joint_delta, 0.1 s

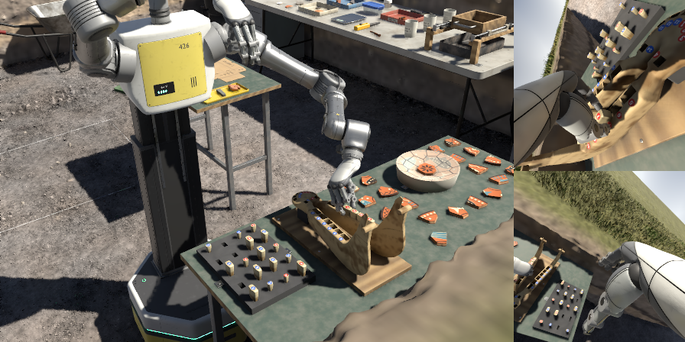R joints 117 38 -62 89 -96 101 -105, 529 56 604, 0 0 -100, 100 0 0, 104, tips 9 -10 133, 25 112 135, 7 113 135, -11 113 131. L joints 27 54 -32 101 72 -50 -55, 666 310 99, 42 6 -91, -21 98 -3, 16, tips 15 -28 134, 16 -73 135, 7 -47 73, -11 -44 66. Torso joints 811. Base. Camera 1727 -537 1055, -76 39 -52, 48 88 -5

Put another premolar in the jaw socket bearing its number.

L504507504509503493508499t500501500i501500500m500502505r500500505 B500500500
